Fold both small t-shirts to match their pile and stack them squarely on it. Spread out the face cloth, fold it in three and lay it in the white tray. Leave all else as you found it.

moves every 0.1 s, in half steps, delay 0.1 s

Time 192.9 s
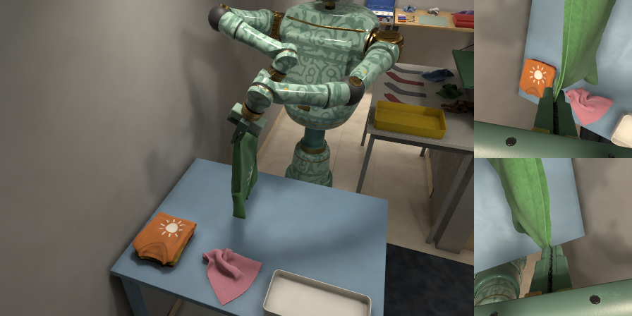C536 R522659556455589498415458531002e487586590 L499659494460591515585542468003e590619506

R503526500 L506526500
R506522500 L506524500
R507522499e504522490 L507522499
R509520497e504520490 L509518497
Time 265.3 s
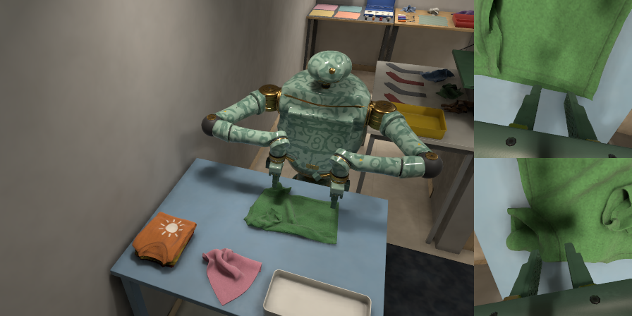C536 R542744539500600500475500403032e475686567 L596744508500600501525499597032e668685496

hold
R500492500e500478500 L500492500e500482500
R500476500e503446503 L500476500e500452506
R501458501e507422507 L500458503499500501500e500430511
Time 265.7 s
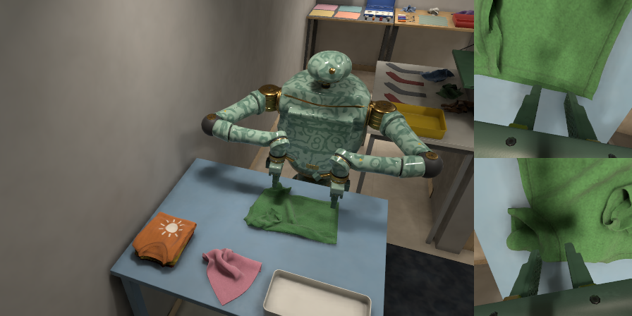C536 R542743539500600500475500403032e475684567 L597743508500600500525499597032e668684496

R501452504e508418509 L501450504e498426513
R501454501e507428510 L501454501e500436511
R499464499e508438509 L500466497e497446511
R499480499e507454507 L499482499501500499500e497462508
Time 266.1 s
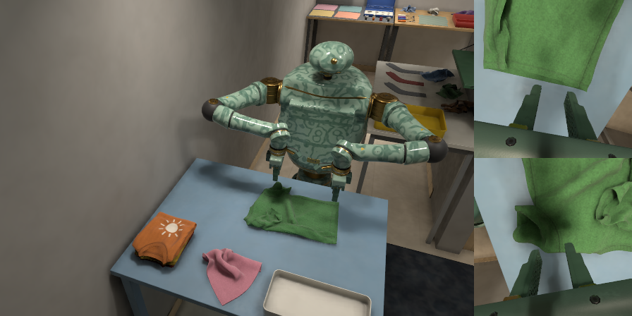C536 R542733540500600500475500403032e477667568 L597733508500600500525500597032e668668498

Re504480501 Le497482503
hold
hold
hold
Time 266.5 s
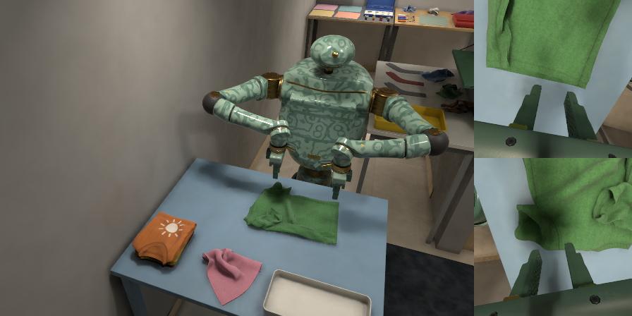C536 R542731540500600500475500403032e478661569 L597731508501600500525499597032e667663499

hold
R503500506 L503500506
R504504507 L504506510
R507510513 L507512516
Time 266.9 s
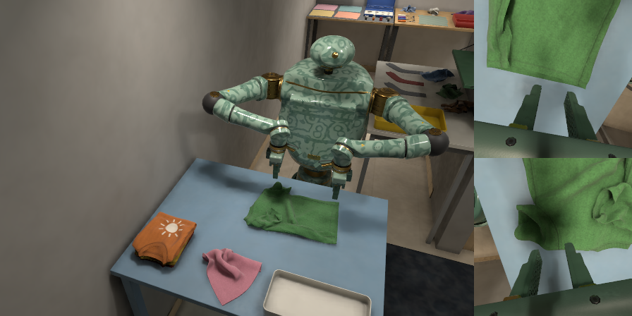C536 R542731540500600500475500403032e477661569 L597731508501600500525500597032e667663499

R511512517 L508516520
R514514523 L510520527
R515518527 L511524531
R517520528 L512524533499500501500
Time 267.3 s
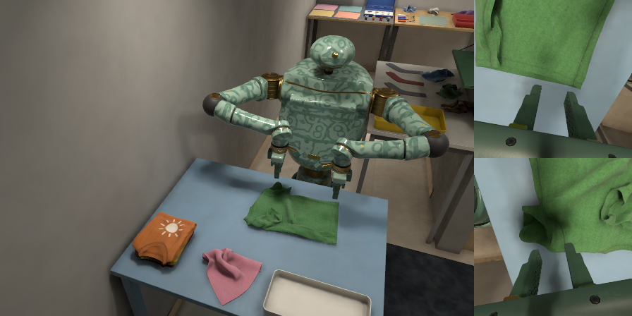C536 R544734543500600500475500403032e478663568 L598735513501600500525500597032e668665499

R517518528 L514526534
R517518528 L514526534
R515518527 L514524531
R513516524 L511520528
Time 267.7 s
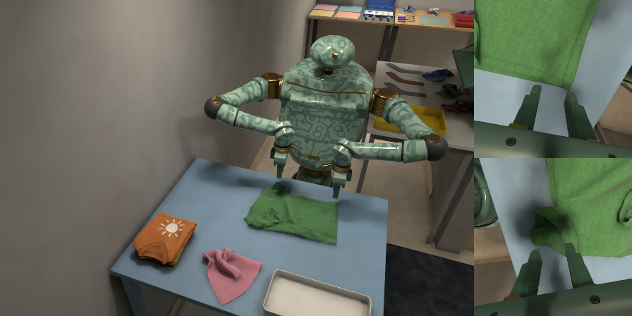C536 R548738550500600500475500403032e479666566 L601741520500600500525500597032e669669500

R513512521 L508518523
R510508516 L506512517
R506506509 L506506511
L503504506
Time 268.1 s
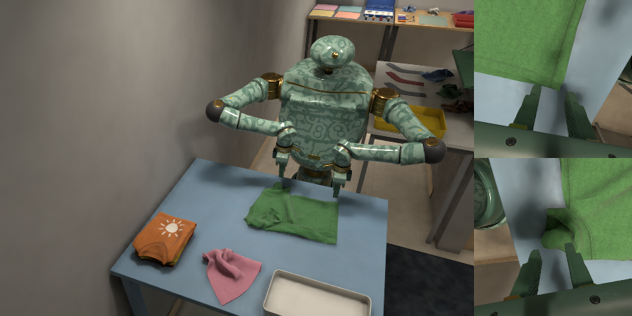C536 R550741554500600500475500403032e481668565 L603745525500600500525500597032e669672500

R500500503
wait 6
R500500500
hold
hold
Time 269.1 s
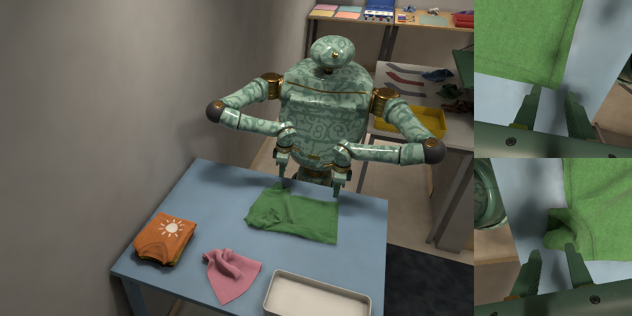C536 R550742554500600500475500403032e481669565 L603745526500600500525500597032e669673500

R499504501500498500500 L501502501
R499510504499498501500 L501508501499500501500
R497516506497498500500 L501516501499502501500
R497522506497496500500 L503522503497504500500
R497528506496494501500 L501526501496504501500
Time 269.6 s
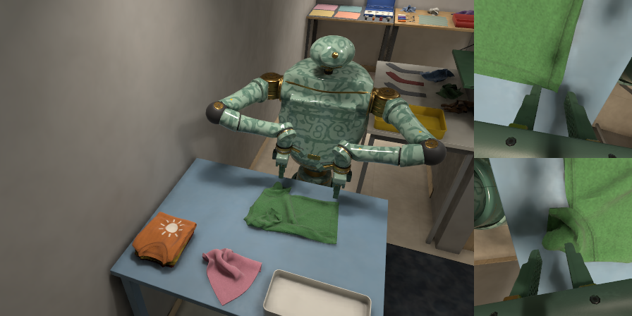C536 R550744555500600499476499403032e480671565 L603747526499600499526501597032e669674500

R496530507496494501500 L501526501
R497528508497494503500 L504526501496502501500
R497524508497494503500 L504524501496504501500
R499518504 L503516500
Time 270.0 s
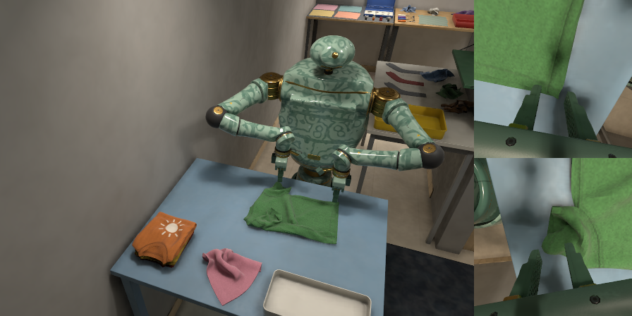C536 R549750556499600497480496402032e480676566 L604753526499600496528504596032e669679501

R497512503497498500500 L500510500499502501500
R499506501 L500506500
hold
hold
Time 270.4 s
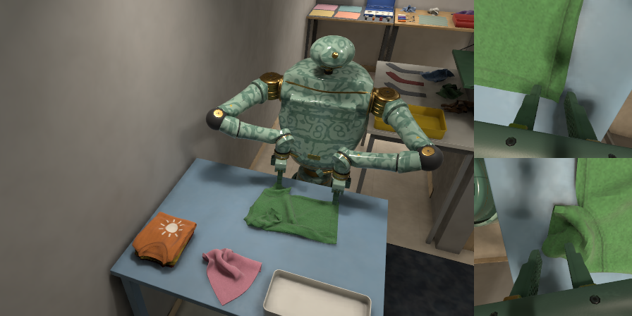C536 R549753557498600495482495402032e480678567 L604756526498600495530505595032e669681501

hold
hold
hold
L499498501
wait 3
R500502500500502500500 L500502500
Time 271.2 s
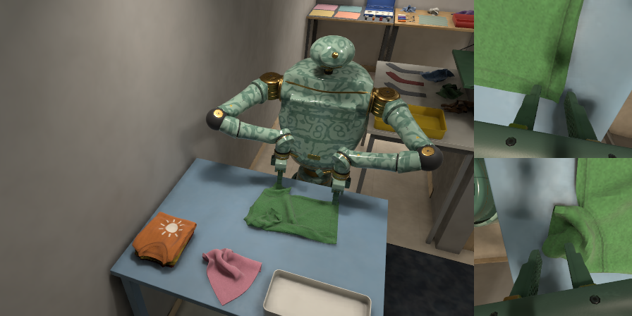C536 R549753557498600495482495402032e480678567 L604756526498600495530505595032e669681501

R501506501500504500500 L500504500
R500514503500508500500 L500508500
R500518503500510500500 L501510501
R500520503500512500500 L501514501
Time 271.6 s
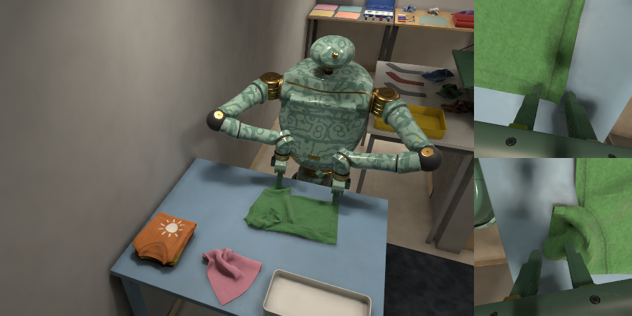C536 R549756557498600495477495403032e481681567 L604758526498600495530505595032e669682501

R500522503500514500500 L500514500
R500522503499512499500 L500514500
R500518503499510499500 L501512501
R500512503500508500500 L500508503
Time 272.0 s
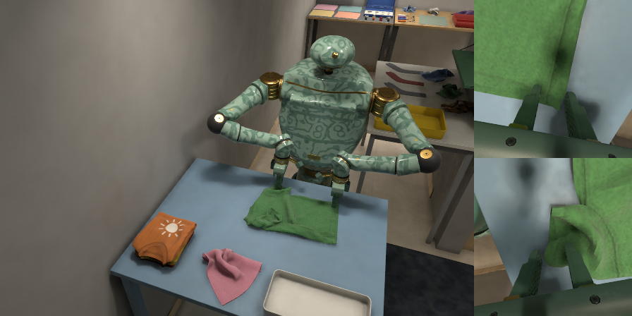C536 R549761557498600495469495405032e481684568 L604761526498600495530505595032e669684502

R501508501500506500500 L500506500
hold
hold
R499500501
hold
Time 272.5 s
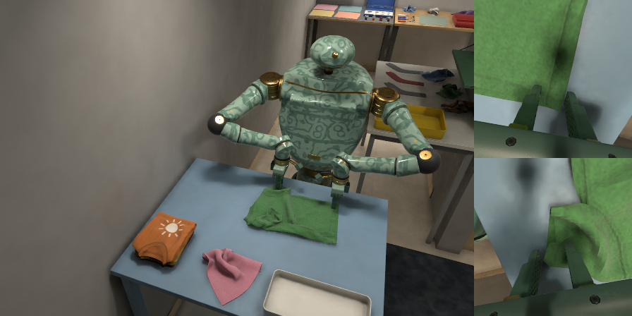C536 R549762558498600495465495406032e481685568 L604762526498600495530505595032e669685502

hold
R500500497500500500497 L499500499500500500496
R497500494500500500504 L499500496500500500493
R497500494 L499498496
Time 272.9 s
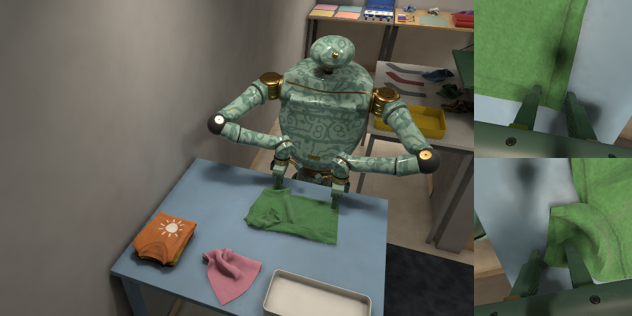C536 R549762557498600495466495406030e481685568 L604762526498600495530505595029e669685502

R499500496500500500497 L499498496500500500497
R499500496
R499500496500500500496 L500500497500500500496
L499500496
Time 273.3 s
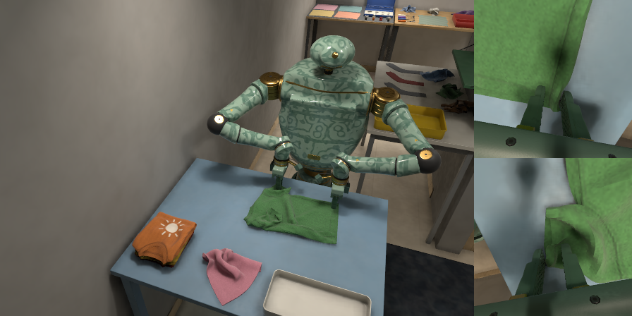C536 R548762556498600495466495406023e481685568 L603762525498600495530505595022e669685502

R500500497500500500497 L497500497499500501497
R499500496 L497500497
R499500496500500500496 L500500497500500500497
L500500497
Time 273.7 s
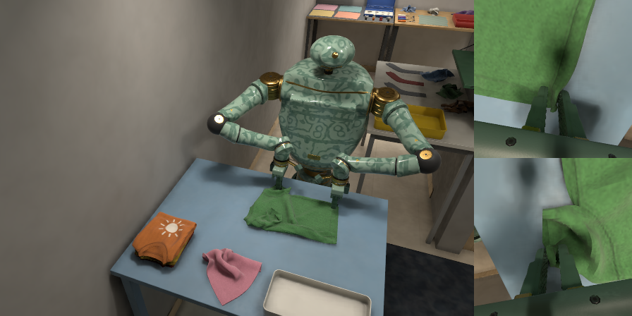C536 R548762555498600495466495406016e481685568 L603762524497600495530506595015e669685502

R499500496500500500494 L500500497500500500494
R499500496500500500494 L499500496500500500494
R497502497 L499500496
hold
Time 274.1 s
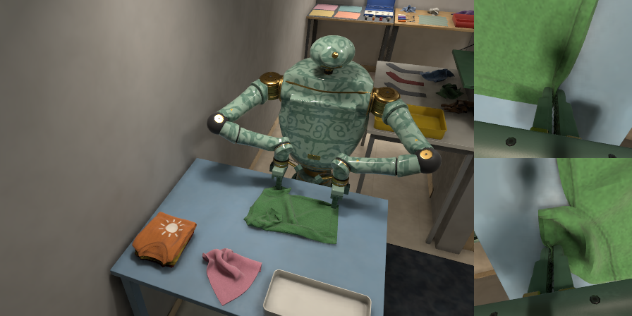C536 R548762554498600495466495406004e481684568 L603762523498600495530505595004e669684502

hold
hold
R500496500 L500498500
R500492500 L500494500
R500490500 L500494500
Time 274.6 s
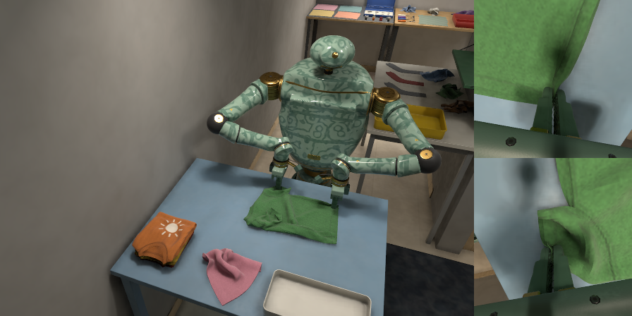C536 R547761554498600495466495406004e480684568 L603762523498600495530505595004e669684502

R500486500 L499494501
R501482499 L499494501
R500480497 L500492500
R499476496 L501492499
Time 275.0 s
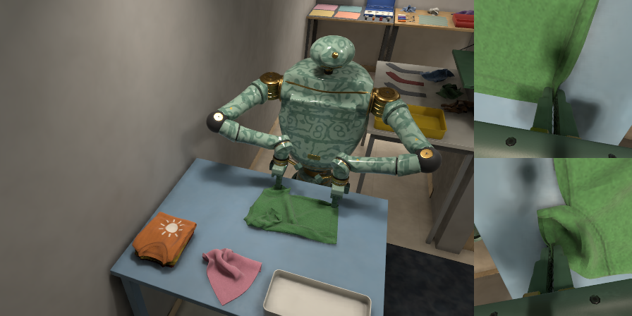C536 R547759554498600495465495406004e480682568 L603760523497600495530505595004e669683502

R499472493 L500490497
R499470490 L500490497
R496468487 L499488496501500499500
R496466484504500499500 L499488496506498497500
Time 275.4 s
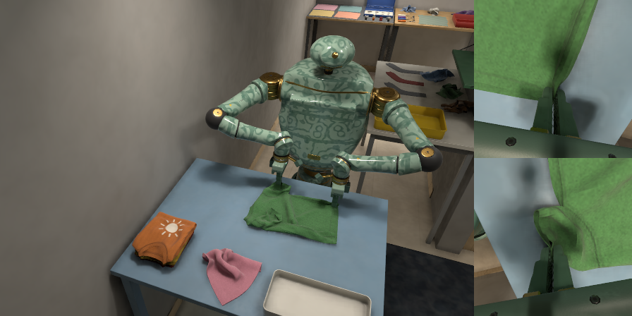C536 R547753552498600495466495406004e480677567 L603758522497600495530505595004e669682501

R494466480509498497500 L497490494510498496500
R492468474511498497500 L497490491513500496500
R492468469511498497500 L497488489514500497500
R492470466511498494500 L499488490514498497500
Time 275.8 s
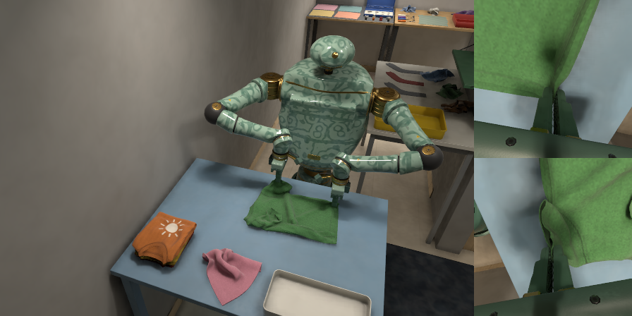C536 R546746548500600500466500406004e479671567 L602756521500600502529498596004e669680501

R490472465511498494500 L497490489514498494500
R488476459511498497500 L496490487514500494500
R486478455511498497500 L494492486516500496500
R489484455513498496500 L496494484516498496500
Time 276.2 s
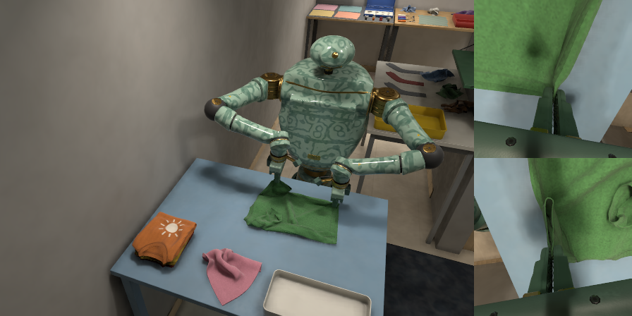C536 R543740539502600509468510406004e480667566 L601754518503599513528486595004e669678501

R488488453511498494500 L496494484516498496500
R486494452511498494500 L496496484514500494500
R486498452511498497500 L496498484514500494500
R486504455511498497500 L496500484516498496500
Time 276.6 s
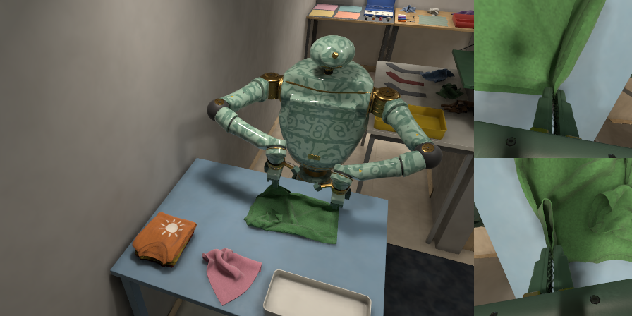C536 R540737527506598521471522407004e484666561 L600753514507596526527473592004e666678500

R488508456511498497500 L497502486516498496500
R488514459510498496500 L496502487514500494500
R488516462510498496500 L497502489514500494500
R489520466510498496500 L497504491513498496500
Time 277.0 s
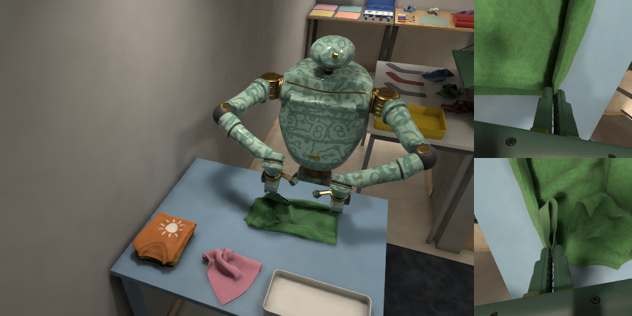C536 R538739517508595530473531409004e491670556 L599753510510592538525461589004e662679500

R492522469509498497500 L497506491514498497500
R495524475510498499500 L499506493514500497500
R493524479510498499500 L499506493511500497500
R494524483509498497500 L499506493510498496500
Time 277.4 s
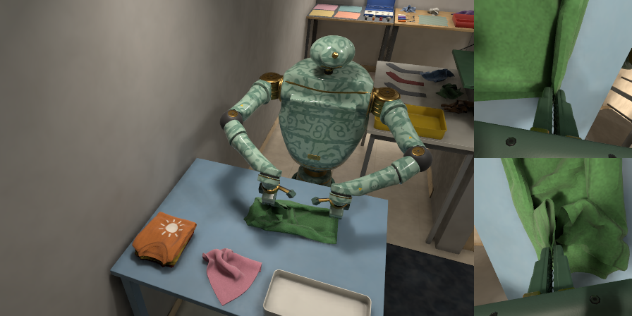C536 R536744511510592537475538411004e497674552 L599754509512588547523452584004e659681500

R496524487506500497500 L499506496510500496500
R496524490506500497500 L499506499509500497500
R497520491507498499500 L500506500509500497500
R501518496506498500500 L500504500509500497500
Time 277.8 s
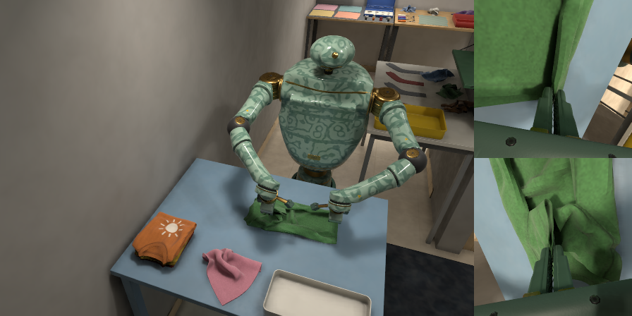C536 R535749508512589543477545414004e503679549 L599756507514583553522445581004e655683500

R500516497504500499500 L500504500507498499500
R500514500504500499500 L500504500504498499500
R500510500 L500502500504500499500
R500506500500498500500
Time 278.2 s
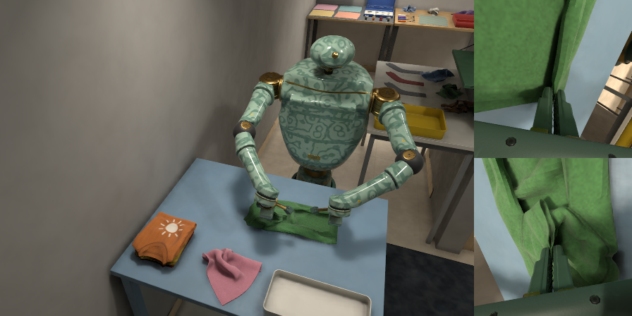C536 R535753507513587547478549416004e509683547 L599757507514580558520440578004e653685500

R500504500501500499500 L501500501501500499500
hold
hold
hold
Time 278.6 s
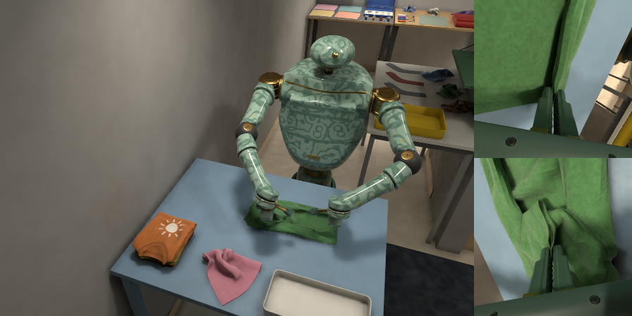C536 R535754507513587548478550416004e510684547 L599757507515579559520439576004e652685500

hold
R500500500 L499500499
R499500499 L497500494
R497500494 L497498491
R497498491 L496498487
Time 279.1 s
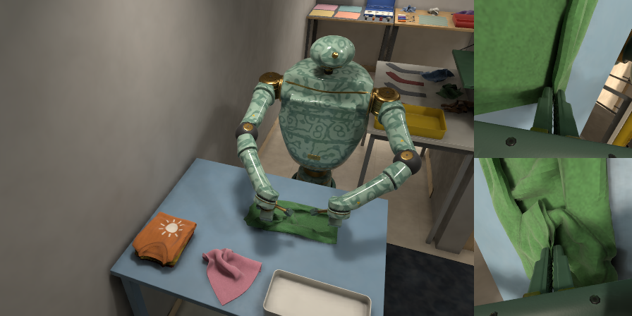C536 R535754506513587548478550416004e511684546 L598757506515579560520439576004e651685500

R497498491 L497500486
R499500493e514510497 L497500486
R500500494e513510499 L497500489
R499498496e509504497 L499498493
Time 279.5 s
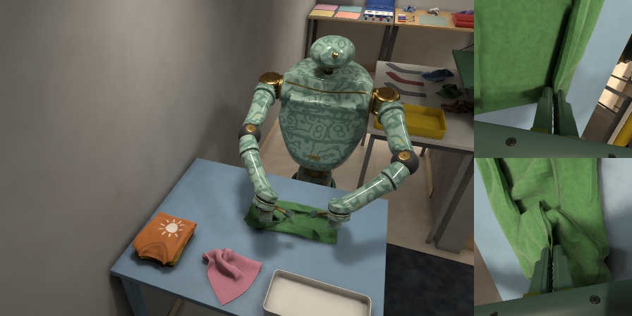C536 R534754504513587548478550416004e514685546 L598757503515579560520439576004e649685500

hold
hold
hold
hold
R503496509500500500520 L501494507500500500520
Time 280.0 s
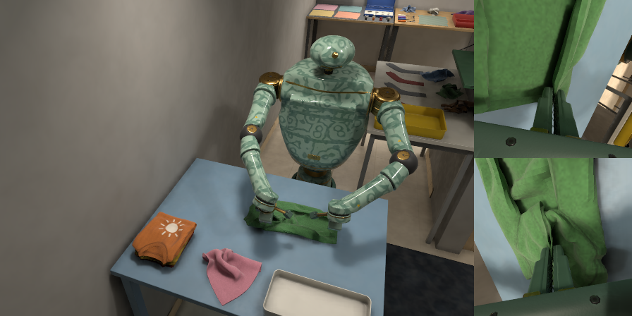C536 R534754504513587548478550416004e515685546 L597757502515579559520439576004e649685500

R504492516 L503488514
R503492511 L503490511
hold
L501500501
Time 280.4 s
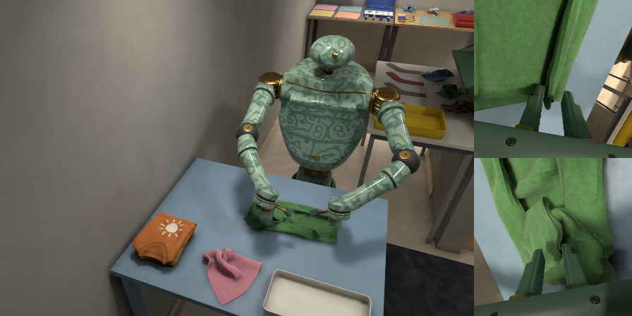C536 R535753506513587548478550416024e511685547 L598756504515579559520439577024e650684500

hold
hold
hold
R499498499496500501500 L499500499496500501500
R499500496494500503500 L497500494491500503500
